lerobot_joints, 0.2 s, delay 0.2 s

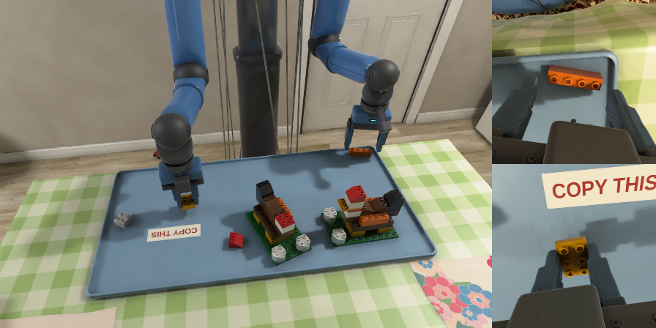R joints 5 5 100 -1 -108 -11, 438 -251 52, -3 -2 -100, 11 -99 1, 31. L joints 9 -19 123 0 -105 156, 298 254 51, 1 0 -100, 25 97 0, 79. Torso joints 829. Base. Camera 975 -134 674, -72 5 -69, 10 99 -4
{"right_j1.pos": 4.7, "right_j2.pos": 4.8, "right_j3.pos": 100.3, "right_j4.pos": -1.2, "right_j5.pos": -107.7, "right_j6.pos": -11.5, "right_grip.pos": 33, "left_j1.pos": 9.3, "left_j2.pos": -18.6, "left_j3.pos": 123.2, "left_j4.pos": -0.2, "left_j5.pos": -105.0, "left_j6.pos": 156.2, "left_grip.pos": 84, "t1.pos": 828.8, "forward.pos": 0.0, "left.pos": 0.0, "turn_left.pos": 0.0}

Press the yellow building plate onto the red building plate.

{"right_j1.pos": -5.6, "right_j2.pos": 10.9, "right_j3.pos": 100.9, "right_j4.pos": -0.5, "right_j5.pos": -110.9, "right_j6.pos": -5.3, "right_grip.pos": 0, "left_j1.pos": 9.3, "left_j2.pos": -18.6, "left_j3.pos": 123.2, "left_j4.pos": -0.2, "left_j5.pos": -105.0, "left_j6.pos": 156.3, "left_grip.pos": 84, "t1.pos": 828.8, "forward.pos": 0.1, "left.pos": -0.1, "turn_left.pos": 0.0}
